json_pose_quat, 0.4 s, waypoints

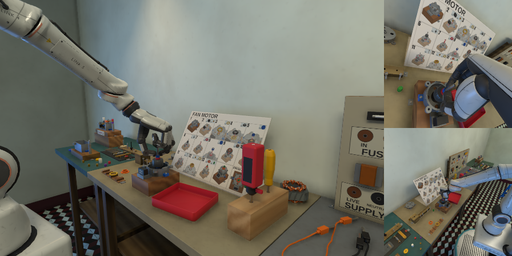R 550 -51 115, 3 -3 -100, 74 -67 4, 0, tips 24 51 155, 26 80 157, 9 63 94, -14 59 84, -31 58 76. Base. Camera -56 -627 366, 81 56 -17, 57 -82 -1
{"arm": {"position": [0.550, -0.051, 0.115], "rotation": [0.017, 0.914, 0.405, 0.007], "gripper": 0.000, "thumb": [0.024, 0.051, 0.155], "index": [0.026, 0.080, 0.157], "middle": [0.009, 0.063, 0.094], "ring": [-0.014, 0.059, 0.084], "little": [-0.031, 0.058, 0.076]}, "base": [0.000, 0.000, 0.000]}

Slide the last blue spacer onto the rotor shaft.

{"arm": {"gripper": 0.002, "thumb": [0.024, 0.049, 0.155], "index": [0.026, 0.083, 0.157], "ring": [-0.015, 0.060, 0.084], "little": [-0.030, 0.058, 0.076]}}
